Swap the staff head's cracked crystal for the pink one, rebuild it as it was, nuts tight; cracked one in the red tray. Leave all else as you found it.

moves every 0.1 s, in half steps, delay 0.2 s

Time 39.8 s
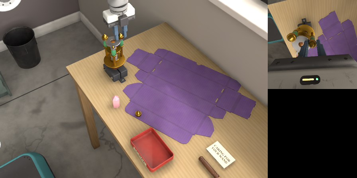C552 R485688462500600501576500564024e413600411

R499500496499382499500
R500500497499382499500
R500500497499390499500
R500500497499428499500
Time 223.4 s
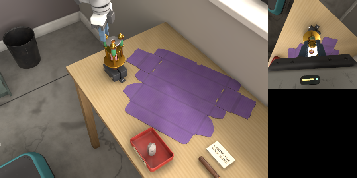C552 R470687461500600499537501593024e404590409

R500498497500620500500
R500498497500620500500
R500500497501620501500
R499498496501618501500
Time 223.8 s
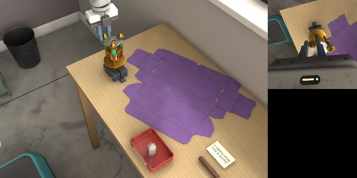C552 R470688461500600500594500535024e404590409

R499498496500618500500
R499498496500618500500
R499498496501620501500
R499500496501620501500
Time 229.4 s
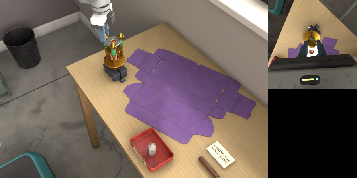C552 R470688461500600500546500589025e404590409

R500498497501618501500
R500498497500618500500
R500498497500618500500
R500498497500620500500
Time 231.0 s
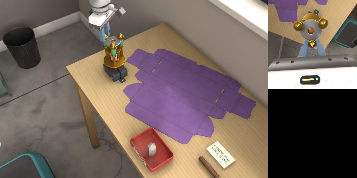C552 R470688461500600500446500416024e404590409

R500498497500618500500
R500498497500618500500
R500498497501618499500
R500498497501620499500
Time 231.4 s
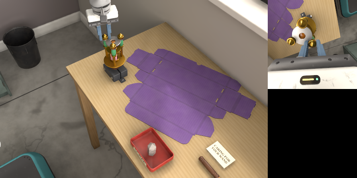C552 R470688461500600499401500483024e404590409

R500498497500612500500
R499498499500572500500
R499498499500530500500
hold
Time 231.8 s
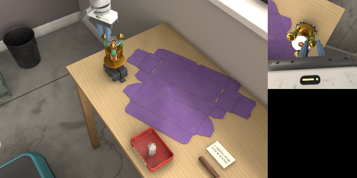C552 R470688461500600500421500561024e404590409

hold
R499498499500452500515
R499498499500406500508
R499498499500382500500
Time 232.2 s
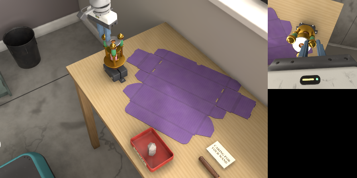C552 R470688461500600500416500555024e404590409

R499500499500380500500
R500500500500382500500
R500500500499382499500
R500500500499382499500
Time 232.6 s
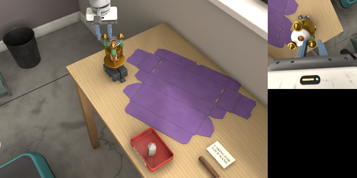C552 R470688461500600500401500485032e404590409

R499500499500382500500
R499500499500382500500
R500498500500382500500
R500498500499382499500
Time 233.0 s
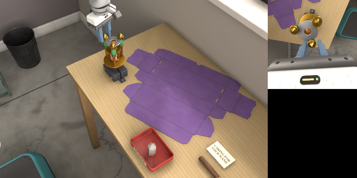C552 R470688461500600500444500417032e404590409

R500500500499382499500
R499500499499380499500
R500500500497380500500
R500500500497382500500
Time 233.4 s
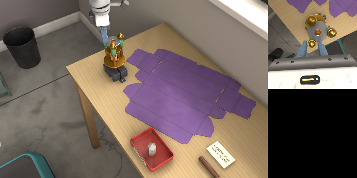C552 R470688461500600500534500406032e404590409

R500500500500382500500
R500498500500382500500
R500498500500382500500
R500500500499382499500
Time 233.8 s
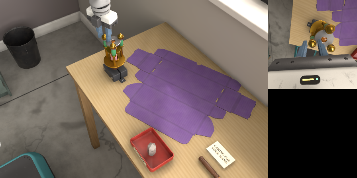C552 R470688461500600500593500462032e404590409

R500500500499382499500
R499498499499382499500
R500500500500382500500
R500500500500382500500
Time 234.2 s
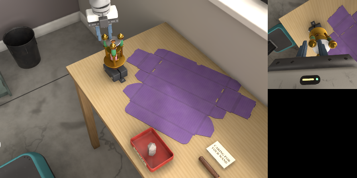C552 R470688461500600500594500534032e404590409

R500500500500382500500
R499498499499382499500
R500498500499382499500
R500500500500382500500
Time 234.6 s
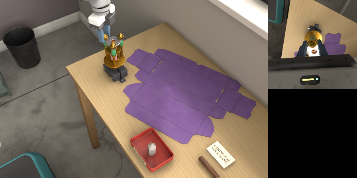C552 R470688461500600500539500592032e404590409

R500500500500396500485
R500500500500474500500
R500498500500560500500
R500500500500608500500
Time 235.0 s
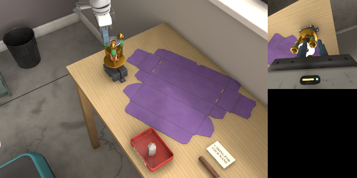C552 R470688461500600500466500594032e404590409

R500500497500618500500
R500500497500618500500
R500500497500618500500
R500500497500618500504
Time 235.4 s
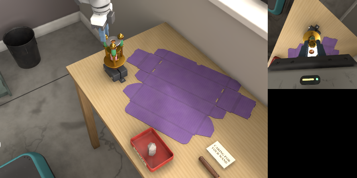C552 R470688461500600500537500593024e404590409

R500500497503620500500
R500500497503620500500
R500500497500618500500
R499500496500618500500
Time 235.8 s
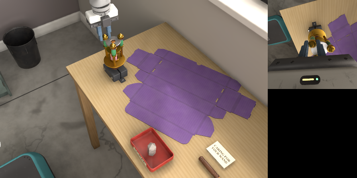C552 R470688461500600500594500535024e404590409

R499500496500618500500
R499500496501618501500
R499500496501618501500
R497500497501620501500
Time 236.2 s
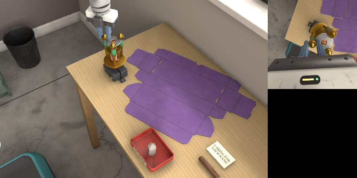C552 R470688461501600500589499455024e404590409

R497500497500620503500
R497500497501618501500
R497500497501618501500
R497500497501618501500
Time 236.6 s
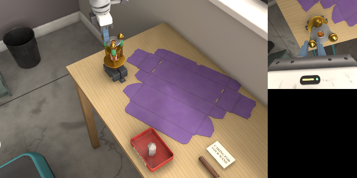C552 R470688461501600499516499401024e404590409

R497500497501618501500
R497500497501618501500
R499500499503618500500
R499500499503618500500
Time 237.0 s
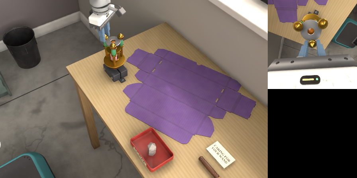C552 R470688461500600499446499416024e404590409

R499500499503618500500
R499500499501618501500
R499500499501620501500
R499500499500620500500
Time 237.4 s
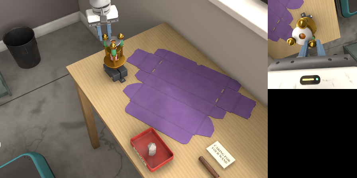C552 R470688461500600500400500493024e404590409

R499500499500612500500
R499500499500572500500
hold
hold
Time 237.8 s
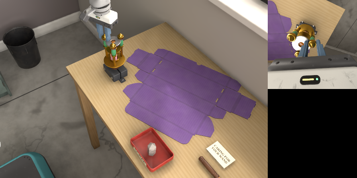C552 R470688461500600499419500559024e404590409

R499500499500500500500
hold
hold
R499500499500454500515
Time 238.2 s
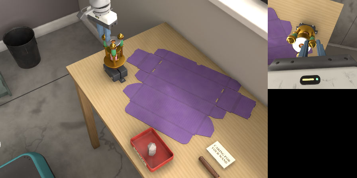C552 R470688461500600499422500563024e404590409

R499500499500408500508
R500500500500382500500
R500498500500382500500
R500500500500382500500
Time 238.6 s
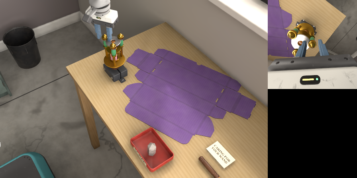C552 R470688461500600500402500517031e404590409

R500498500500382500500
R500500500500382500500
R500500500499384499500
R500500500499384499500
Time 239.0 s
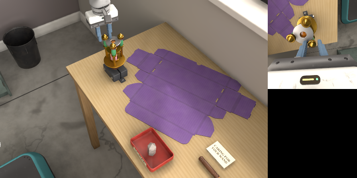C552 R470688461500600500421500439032e404590409

R500498500500384500500
R500500500500382500500
R500500500499382499500
R499500499499384499500
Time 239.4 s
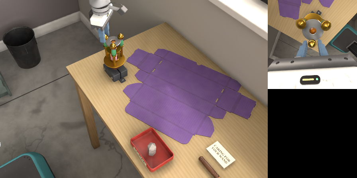C552 R470688461500600500480500402032e404590409

R500500500499384501500
R500500500499384501500
R500498500499382499500
R500498500500382497500
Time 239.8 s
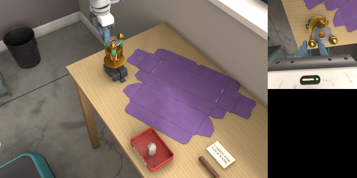C552 R470688461499600500567500425032e404590409

R500500500500382500500
R500500500500384500500
R500500500500384500500
R499498499499384499500
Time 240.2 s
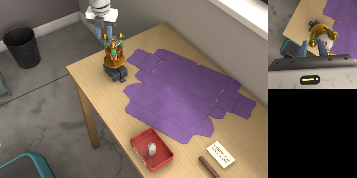C552 R470688461500600500600500499032e404590409

R499500499499382499500
R500500500500382500500
R500500500500398500481
R500500500500476500500
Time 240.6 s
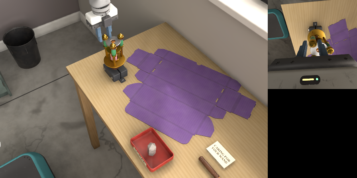C552 R470688461500600500576500565032e404590409

R500500500500560500500
R499498499500608500500
R500498497500620500500
R500498497500622500500
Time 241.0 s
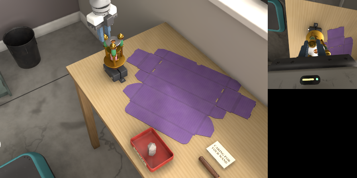C552 R470688461500600500575500567024e404590409

R500498497501620501500
R499498499501620501500
R499498499500620500500
R499498499500620500500
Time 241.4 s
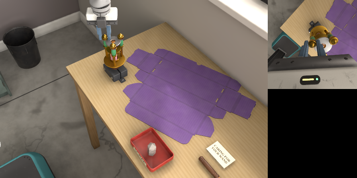C552 R470688461500600500599500489023e404590409

R499498499501618501500
R499498499501618501500
R499498499501618501500
R499498499501620501500
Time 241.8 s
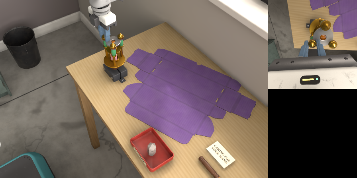C552 R470688461500600499558500419023e404590409

R499498499503616500500
R499498499503594500500
R499498499501572501500
R499498499501560501500
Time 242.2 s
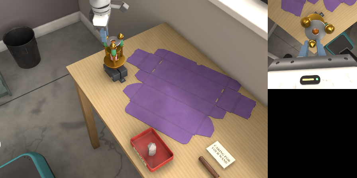C552 R470688461500600499481500402023e404590409

R499498499501558501500
R499498499501556501500
R499498499500556500500
R499498499500556500500
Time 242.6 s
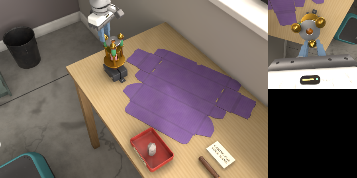C552 R470688461500600500438500422023e404590409

R499500499500556500500
R499498499500556500500
R499498499500556500500
R499498499500558500500
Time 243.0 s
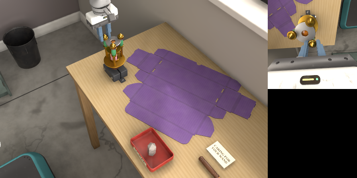C552 R470688461500600499415500448023e404590409

R499498499501558501500
R499498499503556500500
R499498499500556500500
R499498499500558500500
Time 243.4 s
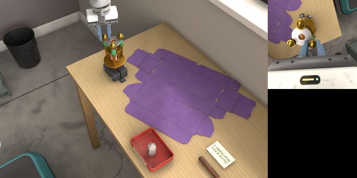C552 R470688461500600500401500485023e404590409

R499498499500556500500
R500500500500492500500
hold
hold
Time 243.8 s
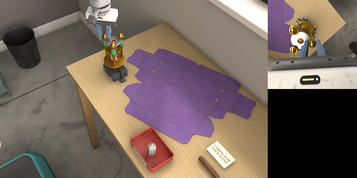C552 R470688461500600500402500520023e404590409

R500498500500496500500
hold
R500498500500500500500
R500498500500510500500
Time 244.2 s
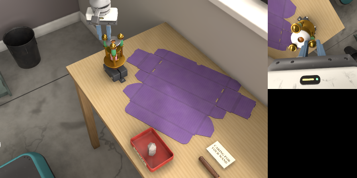C552 R470688461500600500400500505023e404590409

R500498500500520500500
R500498500500518500500
hold
hold
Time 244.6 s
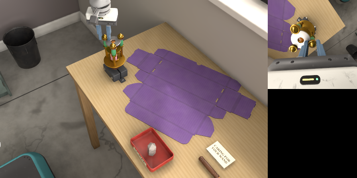C552 R470688461500600499401500514023e404590409

hold
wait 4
R500496500501512499500
R500496500501520499500
R500496500500518500500
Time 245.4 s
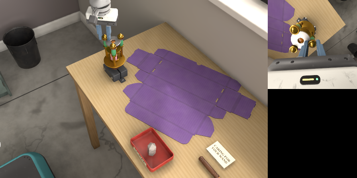C552 R470688461500600499401500515023e404590409

hold
hold
R500496500500512500500
R500496500501522499500
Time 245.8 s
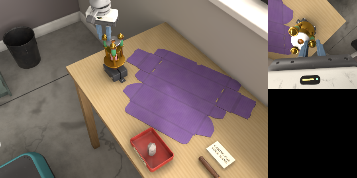C552 R470688461500600499403500525023e404590409

R500496500501518499500
hold
hold
hold
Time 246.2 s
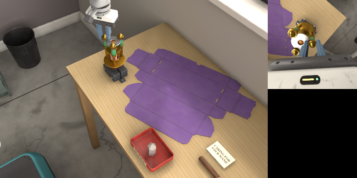C552 R470688461500600500406500534023e404590409

hold
R500496500500512500500
R500496500501522501500
R500496500501518501500
hold
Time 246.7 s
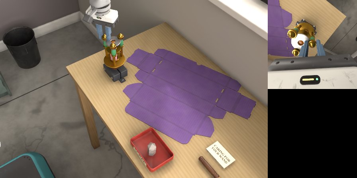C552 R470688461500600499409500540023e404590409

hold
R500496500501518499500
R500498500501532499500
R499496499500528500500
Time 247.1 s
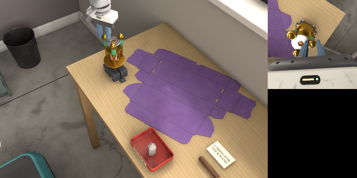C552 R470688461500600500410500544023e404590409

hold
R499498499500506500500
hold
hold
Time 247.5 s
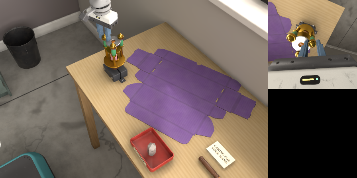C552 R470688461500600500417500555024e404590409

R499498499500504500514
R499498499500504500512
hold
hold
R500500500
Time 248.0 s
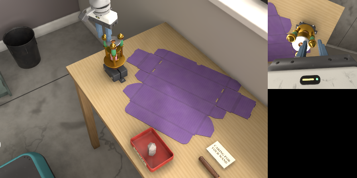C552 R470688461500600500417500556036e404590409

hold
hold
R500480500500488500500
R501458499500476500500
R510430499500470500500
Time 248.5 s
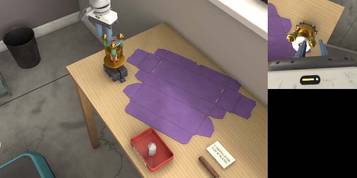C552 R470688461500600500417500556036e404590409

R523418500500470500497
R545428503500472500500
R561454502500472500500
R562500504500470500500
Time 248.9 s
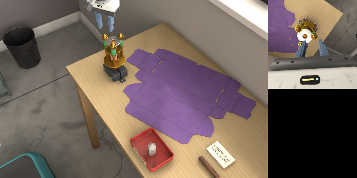C552 R473674461500600500407500538036e402588407

R551540504500470500500
R530568502499470499500
R514574500499472499500
R503560500500476500500
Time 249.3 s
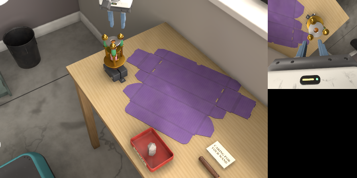C552 R485677462500600500401500515033e411597409

R500542500500482500500
R500524500500490500500
R499512501
R500504500
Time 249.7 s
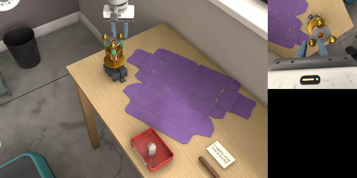C552 R485687462500600500400500502033e413600411

hold
R500500500
hold
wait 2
R500500500500500500479
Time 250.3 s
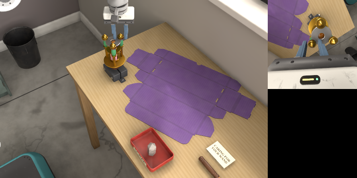C552 R485688462500600500400500502033e413600411

hold
hold
hold
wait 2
R499498499500506500500
